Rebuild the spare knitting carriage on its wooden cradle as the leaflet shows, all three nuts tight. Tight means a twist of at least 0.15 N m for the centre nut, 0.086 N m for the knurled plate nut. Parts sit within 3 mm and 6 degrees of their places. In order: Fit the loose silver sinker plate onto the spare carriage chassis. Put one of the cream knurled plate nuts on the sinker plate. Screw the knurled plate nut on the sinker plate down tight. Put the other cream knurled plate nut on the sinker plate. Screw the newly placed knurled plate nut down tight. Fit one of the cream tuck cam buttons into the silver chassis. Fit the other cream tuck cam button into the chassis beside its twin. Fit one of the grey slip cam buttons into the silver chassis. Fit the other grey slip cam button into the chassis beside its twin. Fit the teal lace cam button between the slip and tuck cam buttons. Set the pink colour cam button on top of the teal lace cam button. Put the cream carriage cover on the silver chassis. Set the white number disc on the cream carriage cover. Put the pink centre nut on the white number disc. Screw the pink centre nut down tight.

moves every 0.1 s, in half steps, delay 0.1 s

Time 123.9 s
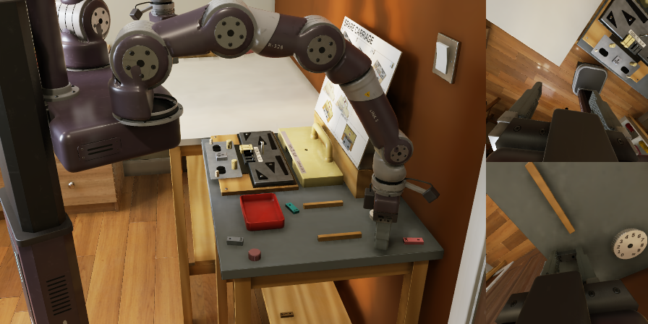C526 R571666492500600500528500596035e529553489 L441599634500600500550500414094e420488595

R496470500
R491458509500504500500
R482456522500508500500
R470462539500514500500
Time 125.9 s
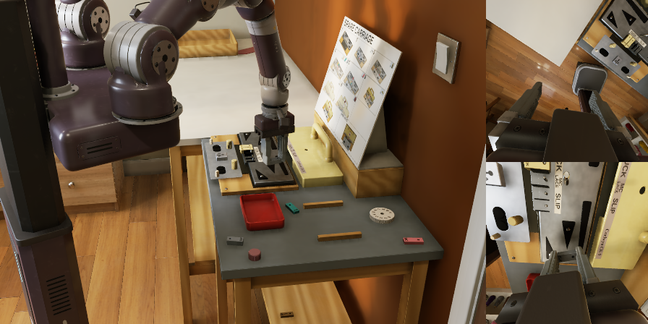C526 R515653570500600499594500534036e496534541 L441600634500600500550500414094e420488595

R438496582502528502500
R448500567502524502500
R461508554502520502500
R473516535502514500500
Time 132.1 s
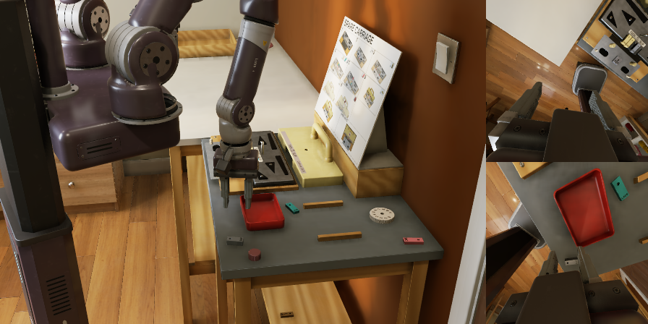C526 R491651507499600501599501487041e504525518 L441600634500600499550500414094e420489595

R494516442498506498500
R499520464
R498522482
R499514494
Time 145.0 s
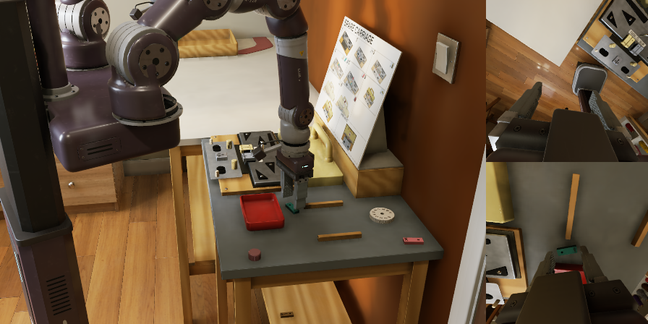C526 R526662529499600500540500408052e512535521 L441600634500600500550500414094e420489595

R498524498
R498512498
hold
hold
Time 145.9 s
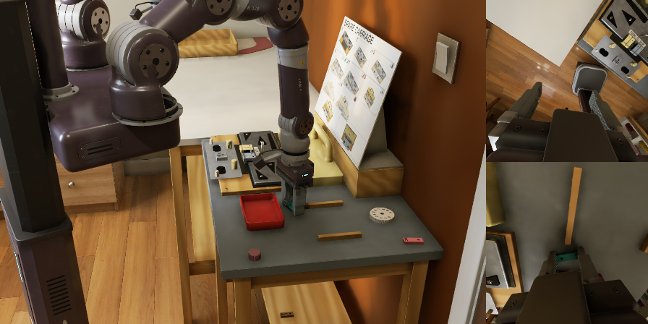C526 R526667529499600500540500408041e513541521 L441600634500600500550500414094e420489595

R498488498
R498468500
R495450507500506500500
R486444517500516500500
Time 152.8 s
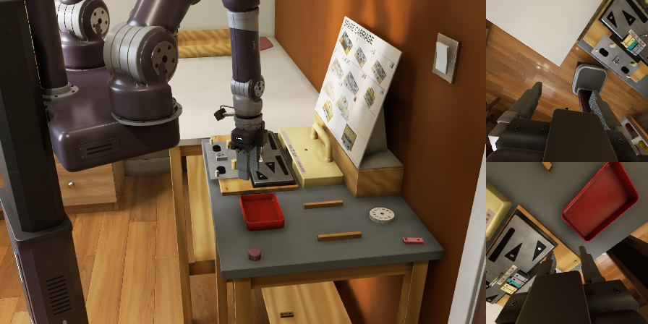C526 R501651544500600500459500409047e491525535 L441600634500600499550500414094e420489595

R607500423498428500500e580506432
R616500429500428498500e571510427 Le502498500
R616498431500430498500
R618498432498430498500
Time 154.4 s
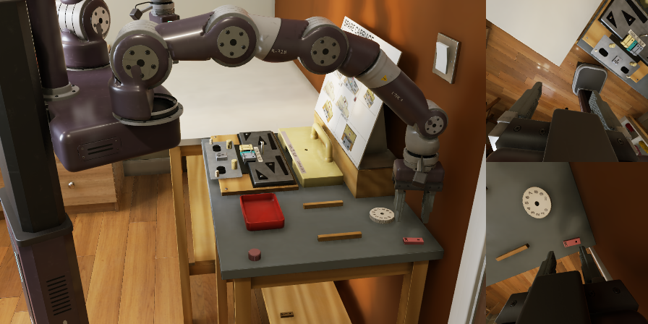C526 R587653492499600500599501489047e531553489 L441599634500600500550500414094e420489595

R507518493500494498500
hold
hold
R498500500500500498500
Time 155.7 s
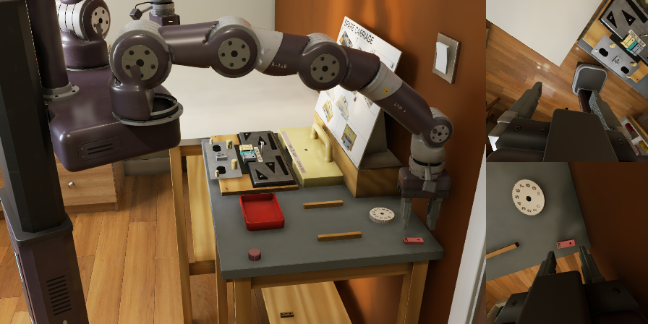C526 R589656491500600500600500494047e531561488 L441599634500600500550500414094e420489595

R496512502500500500505
R497528506
R495540507
R497540506
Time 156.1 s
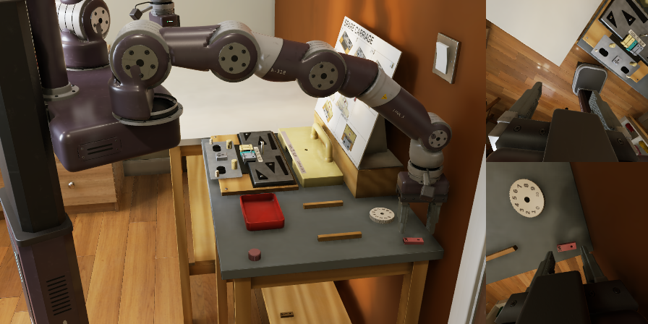C526 R589660492500600500600500494052e530564488 L441599634500600500550500414094e420489595

R498532502
R498522500
R498510500
hold
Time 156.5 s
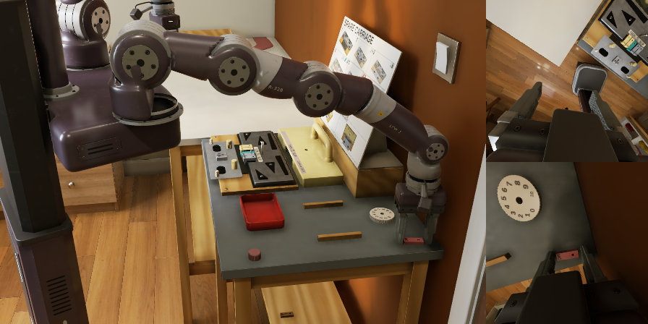C526 R589667492499600500600501494052e529574488 L441599634500600500550500414094e420489595

R498498500
hold
R498498498500500500481
hold
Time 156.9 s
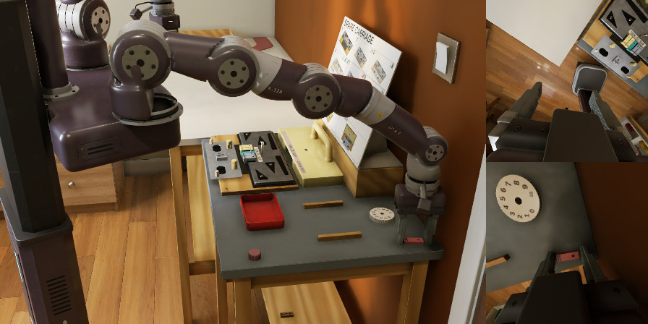C526 R589667492500600500600500494052e529575488 L441599634500600500550500414094e420489595

hold
R496498500
R496494500
R496478500
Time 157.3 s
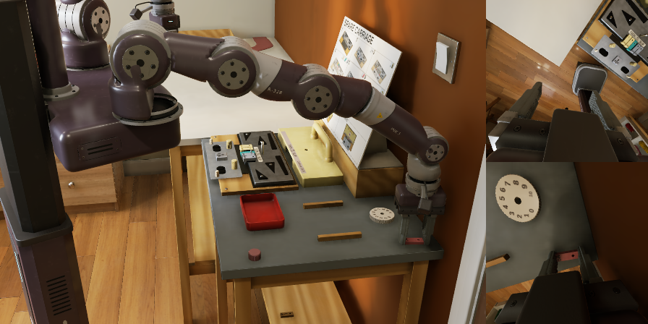C526 R589667492500600500600500494042e529575488 L441599634500600500550500414094e420489595

R496460500
R486446505
R473444513500498500500
R454454524
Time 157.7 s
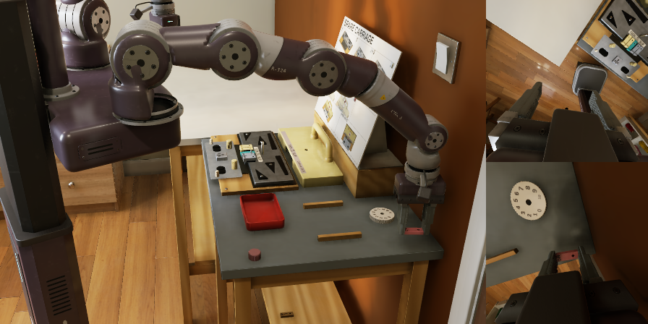C526 R587659493500600500600500494042e530564489 L441599634500600500550500414094e420489595

R437468532500498502500
R416484544500498502500
R401494554500496502500
R389498559500496502500
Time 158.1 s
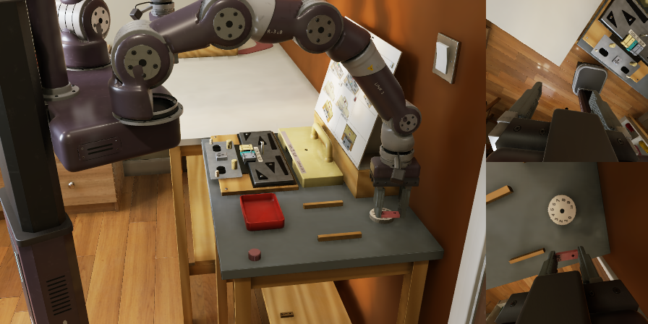C526 R573654501501600500600499496042e528545493 L441599634500600500550500414094e420489595

R387498559500496502500
R387500559500496502500
R385500561500496502500
R387500561500496502500e466470560 Le500502502
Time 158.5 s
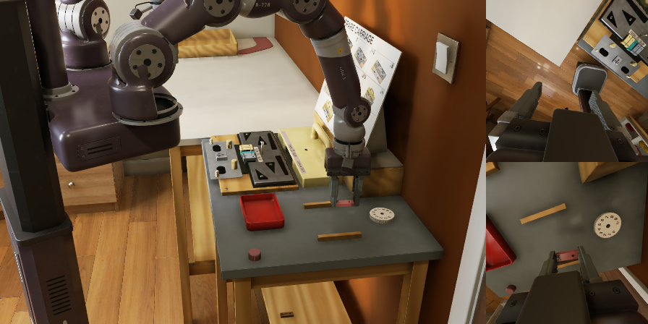C526 R551653514500600499600500498042e521534503 L441600634500600500550500414094e420489595

R385500561502496502500
R387500561502496502500
R387500561502496502500
R385500561500496502500
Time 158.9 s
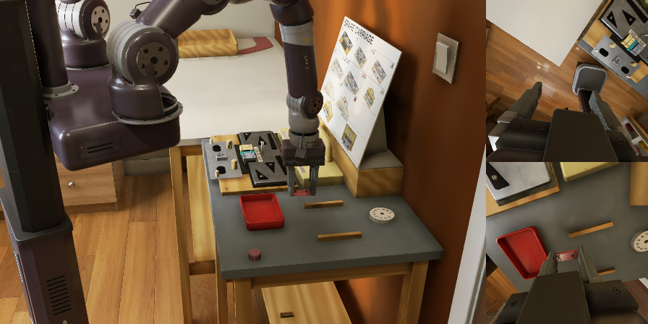C526 R528653527500600500600500501042e513528516 L441600634500600500550500414094e420489595

R385500561500496502500
R392500567500496500500
R403500574502496500500
R422498584500494500500
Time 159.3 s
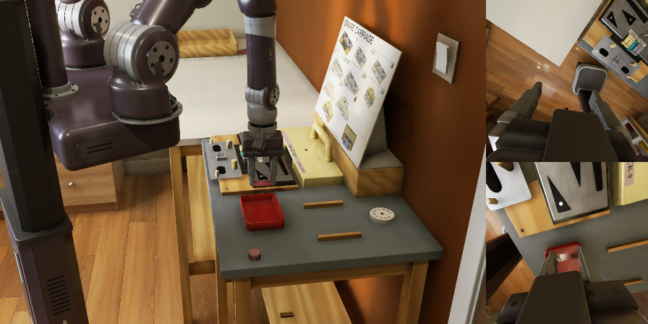C526 R505653540500600500600500504042e499526531 L441600634500600500550500414094e420489595

R443496594
R468494608500496502500
R487494616502496502500
R504494622502496502500
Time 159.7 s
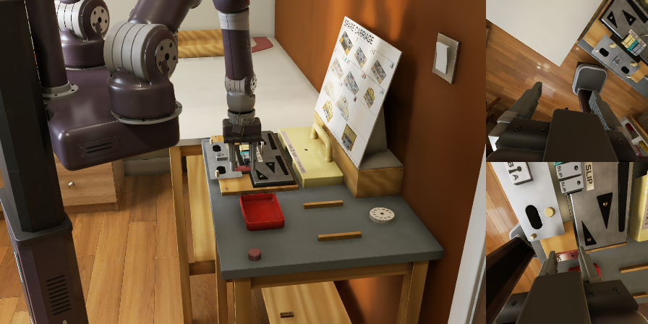C526 R496653561500600499600500507042e486527542 L441600634500600500550500414094e420489595

R512494621502496500500
R515494611502496500500
R513496597
R511502577504498500500
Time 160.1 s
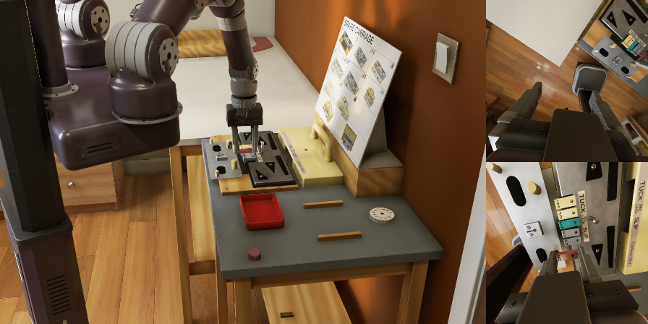C526 R498652585500600499600500510042e482535550 L441600634500600500550500414094e420489595

R510510557
R505516534502498500500
R503518514
R500512504
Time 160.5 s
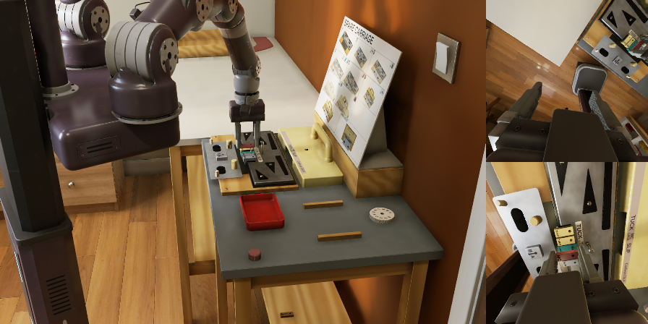C526 R500655595500600499599500511042e481544553 L441600634500600500550500414094e420489595

R500504500
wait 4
R500498496
hold
R500498496
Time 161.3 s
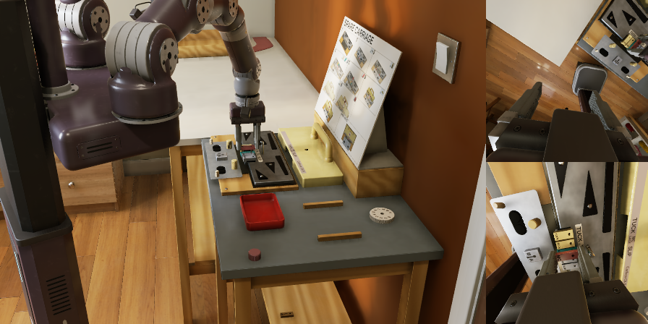C526 R500656596500600500599500511042e482546553 L441600634500600499550500414094e420489595

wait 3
R500504498
R500508498
R498508500
R496502502
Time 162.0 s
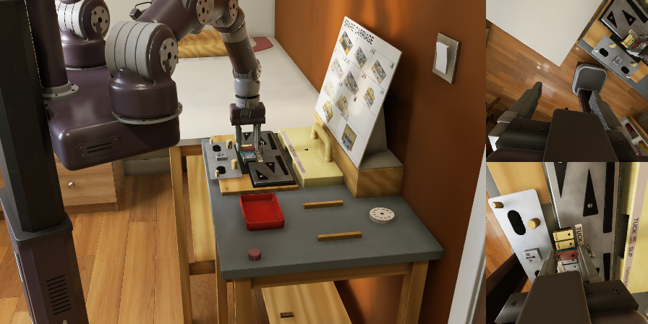C526 R500657596500600500599500511042e482547554 L441600634500600499550500414094e420489595

R496498496
R497498492
R501498492
R505498493
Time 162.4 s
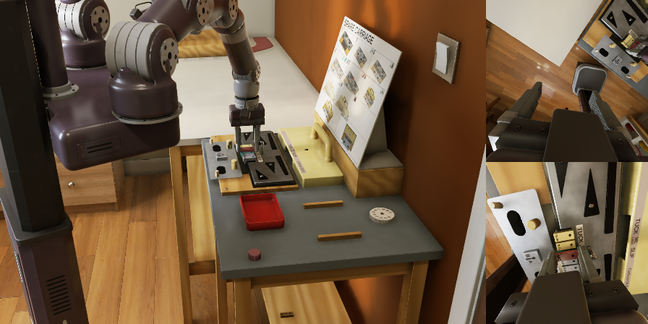C526 R500657596500600500599500511042e481547554 L441600634500600499550500414094e420489595

R506498497
R502500502
R500502504
R498504502
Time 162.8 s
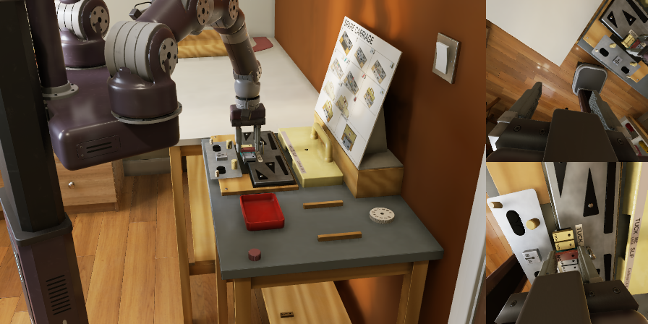C526 R500657596499600500599501511042e482547554 L441600634500600500550500414094e420489595

R500502498
R499500494
R501500490
R501500488
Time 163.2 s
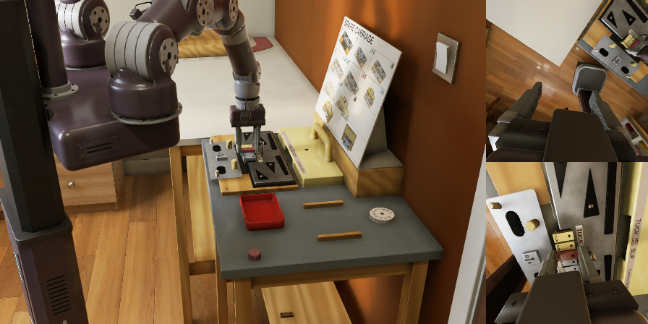C526 R500658596500600500599500511042e482548554 L441600634500600499550500414094e420489595

R501500490
R499500492
R499502494
R500504496
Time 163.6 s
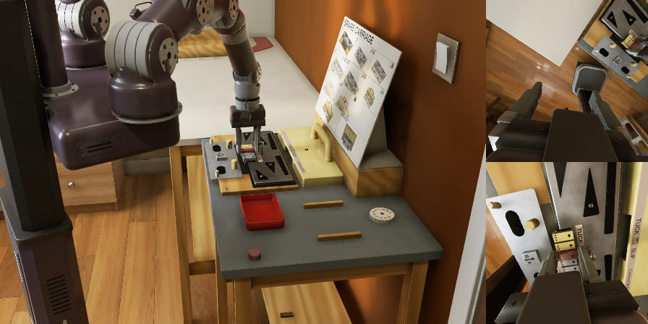C526 R500658596500600501599500511042e482547553 L441600635500600499550500414094e420489595

R500502498
hold
hold
R500500496500500500510
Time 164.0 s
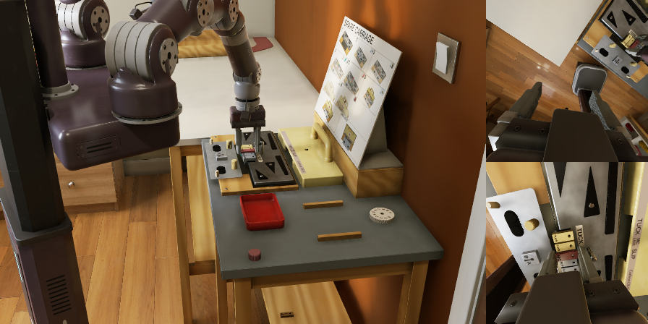C526 R500659596500600500599500511042e482548554 L441600634500600500550500414094e420489595

R500500496500500500505
R500498498
hold
R500486498
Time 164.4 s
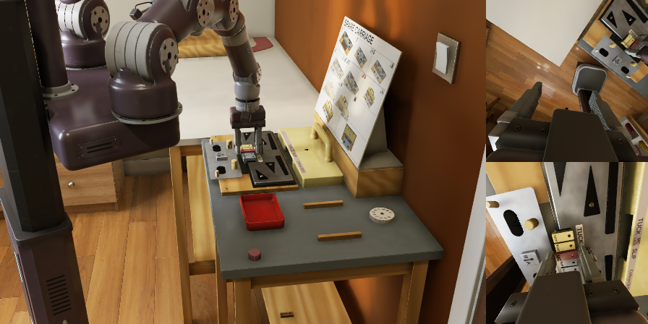C526 R501659596500600500599500511047e482548554 L441600634500600499550500414094e420489595

R500468498
R508450499501500494500
R522442500501500488500
R542446502502500478500
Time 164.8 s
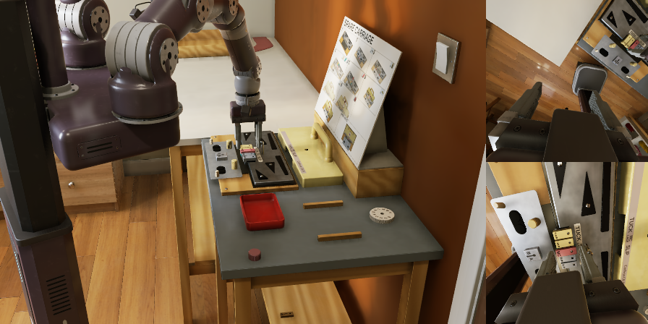C526 R501653596501600500599499511047e481543553 L441600634500600499550500414094e420489595

R567458506503500468500
R593472507506502453500
R620480511508502439500
R626482514510500435500
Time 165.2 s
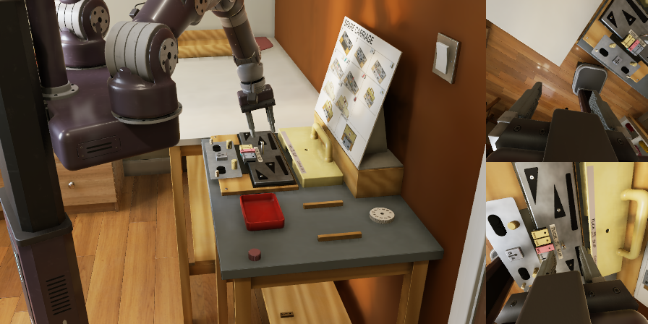C526 R515645597523597502597477510047e481538552 L441600634500600499550500414094e420489595

R620482517508500437500
R604484512507500443500
R583490510506500453500
R559494506505500465500
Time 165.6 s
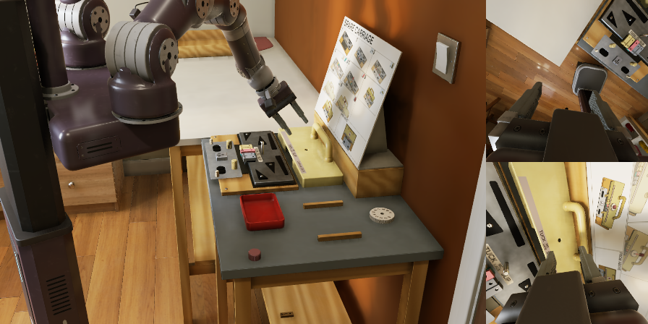C526 R541642600564576506576436509047e483550551 L441600634500600500550500414094e420489595

R534502503504500478500
R516504498
hold
R500498498502500498500
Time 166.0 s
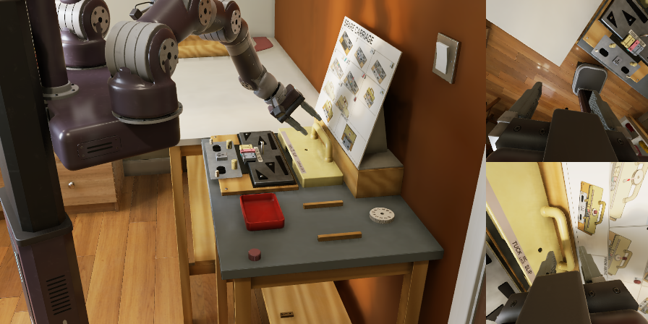C526 R548642601573568507567426508047e483555551 L441600634500600500550500414094e420489595

hold
R500498498
hold
hold
hold
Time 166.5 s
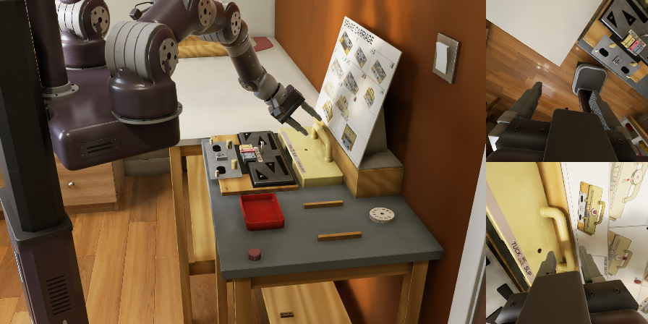C526 R548642601574567508567426507047e483555551 L441600634500600499550500414094e420489595

R512510499500498500483
R524522500
R528528499
R526524502
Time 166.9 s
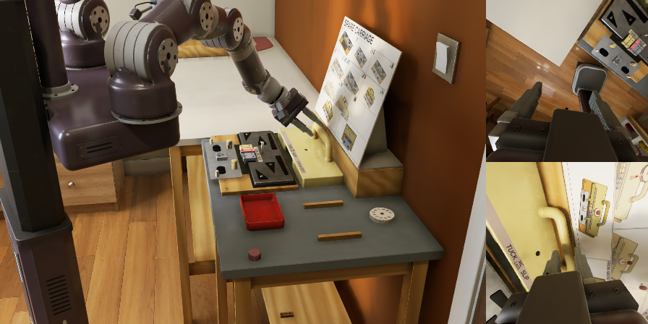C526 R551645601574567508567426508030e484558551 L441600634500600500550500414094e420489595

R520518502
R516512500
R508506499
hold
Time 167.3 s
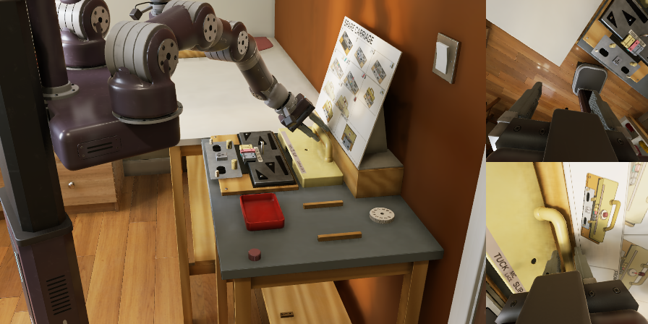C526 R555649602574567508567426508030e487566550 L441600634500600500550500414094e420489595

hold
hold
hold
R500498496500500500478
hold
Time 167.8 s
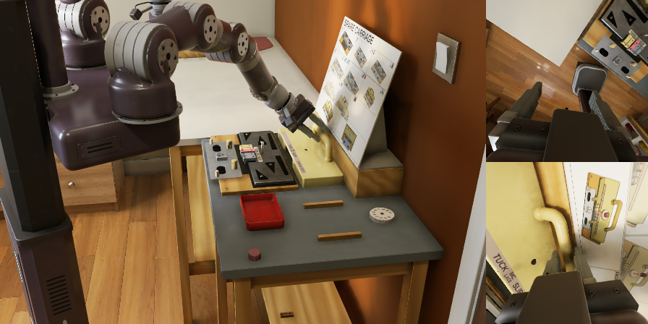C526 R555650602574567508567426508029e487566550 L441600634500600499550500414094e420489595

hold
hold
R500494496
R500478496
R500456498
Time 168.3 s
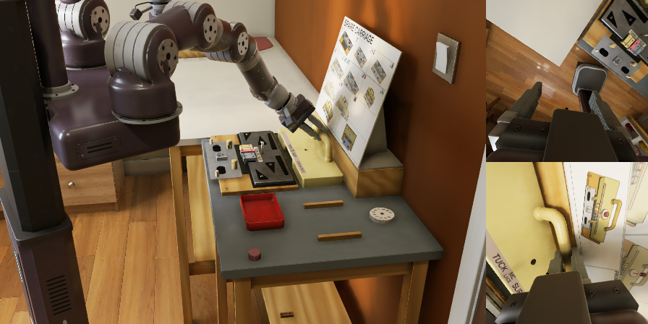C526 R555649601574567508567426508019e487566550 L441600634500600499550500414094e420489595

R498434498
R494422497
R481428494
R467444493
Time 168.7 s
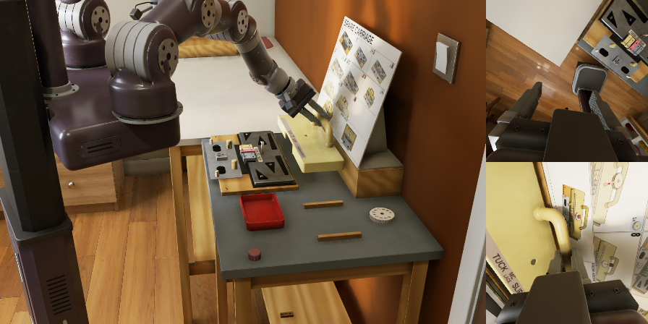C526 R555636602574567509567426508019e487554550 L441600634500600499550500414094e420489595

R447464491
R427480489
R410492486
R404496485
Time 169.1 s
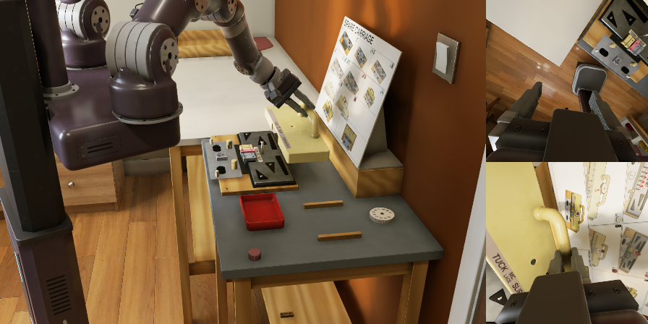C526 R542630600574567509567426508019e481543550 L441600634500600499550500414094e420489595

R412500486
R429506489
R453520492
R471530495
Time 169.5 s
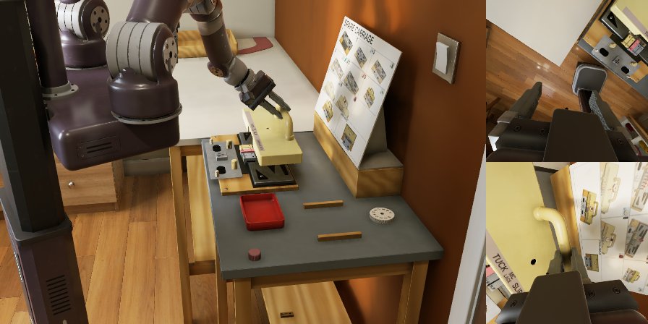C526 R526631598574567508566426508019e471539551 L441600634500600499550500414094e420489595

R485532495
R494528497
R498514498
hold
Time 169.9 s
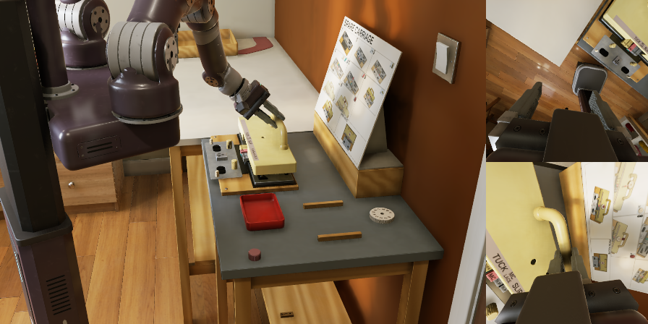C526 R524638598574567508567426508019e469544552 L441600634500600499550500414094e420489595

R498496496
hold
hold
hold
R500502496500502500500
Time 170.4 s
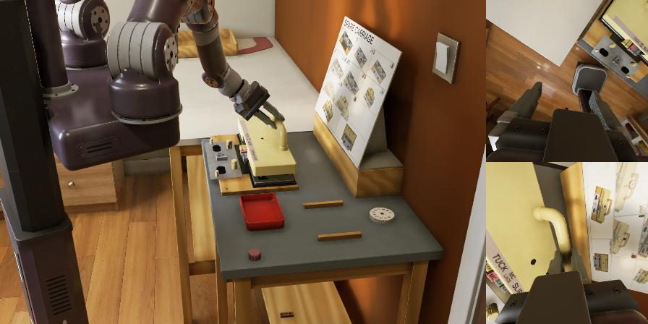C526 R523638598574567508567426508019e469544552 L441600634500600499550500414094e420489595

R498506496
R498508496502502502500
R498510498
R500512498
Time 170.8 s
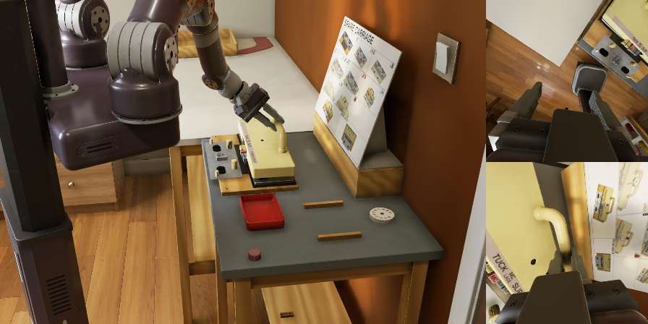C526 R523640598573567508567426506019e469546552 L441600634500600499550500414094e420489595

R500512498
R500512496
R498512496
R498512496
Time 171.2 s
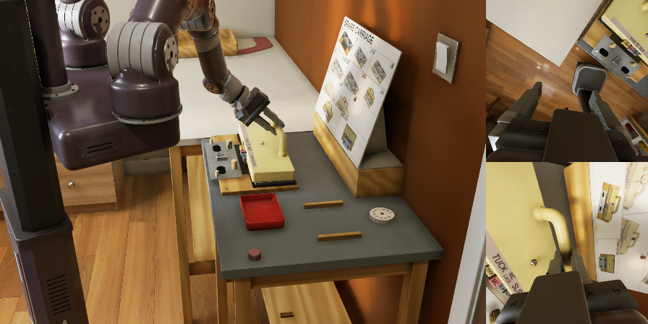C526 R523643598573568507567427507019e469548553 L441600634500600500550500414094e420489595

R498514498
hold
hold
R502512496502502504500
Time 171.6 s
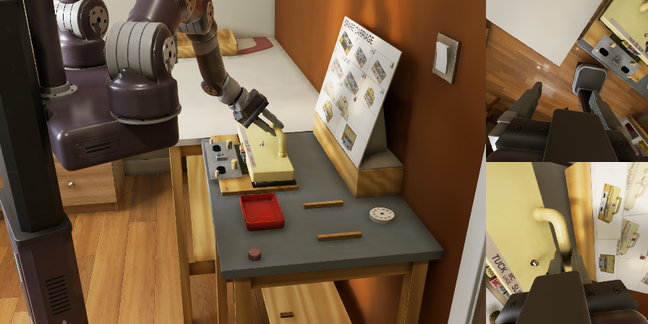C526 R523644598574566507566425508020e469550553 L440599634500600500550500414094e420489595

hold
R500500496500502500511
hold
hold
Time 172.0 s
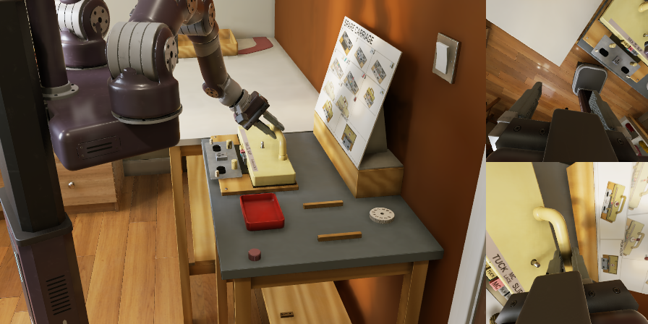C526 R523646598574567507567426507030e469551553 L441600634500600500550500414094e420489595

hold
R498496496
R484484496500500502500
R467470493499500510500
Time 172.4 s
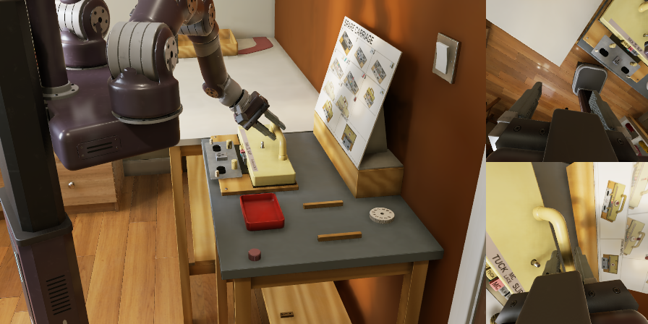C526 R523645598574567507567426507031e469551553 L441600634500600499550500414094e420489595

R454462486496500539500
R450460479490500567500
R456466478490500581500
R464474479490498581500
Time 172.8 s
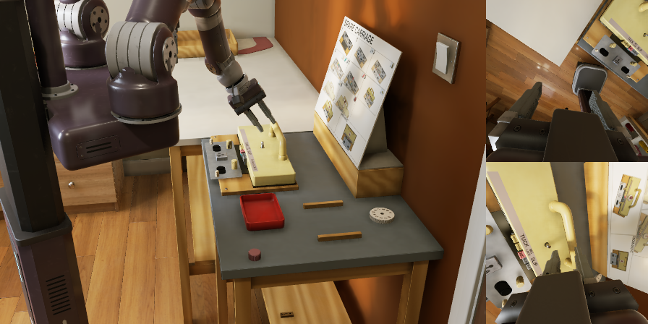C526 R513638595548587504587451509031e471536551 L441600634500600499550500414094e420489595

R469492471493494571500
R468510455494488559500
R473536432496482539500
R480554416498478518500
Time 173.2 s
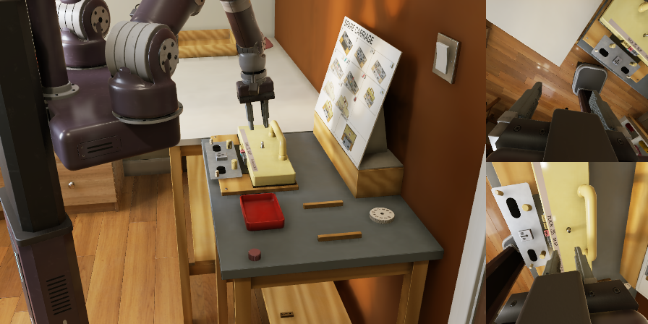C526 R507638588505600500599495516031e482527548 L441600634500600499550500414094e420489595

R497560406499474506500
R513554406500472502500
R540542410500470500500
R562532412500468500500
